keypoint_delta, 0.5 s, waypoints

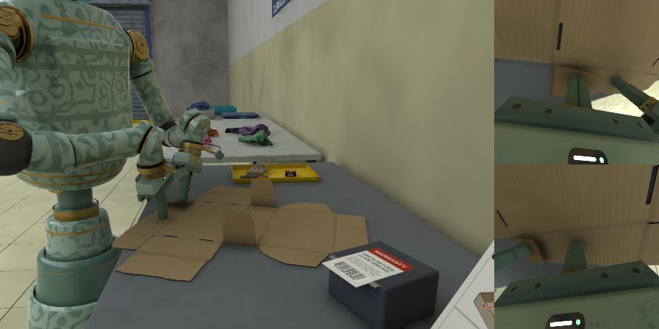R -217 338 891, 7 96 26, -21 26 -94, 0. L -183 326 1000, -15 95 -29, -22 -32 -92, 0. Base. Camera 353, 0 23 97, 100 0 0

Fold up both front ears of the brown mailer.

R500507501499500501499500501 L489508493519505505522505514 B500500500
